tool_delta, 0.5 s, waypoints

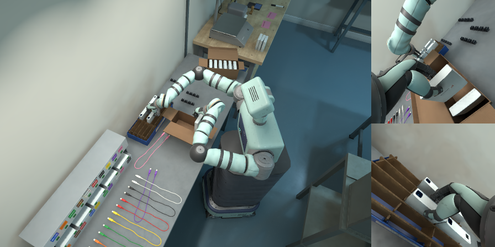R -183 1249 960, -1 100 -3, -87 1 49, 18, tips 12 24 105, 21 53 106, 5 55 105. L 123 1149 862, 4 100 0, 88 -3 -47, 18, tips 13 -23 104, 20 -54 105, 5 -54 105. Base. Camera 1348, 3 81 58, 100 -3 0

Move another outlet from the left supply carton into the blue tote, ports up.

R501499505500500500505t500497500i500503500m500503500 L445476455502532493485t501486496i499508497m500507497
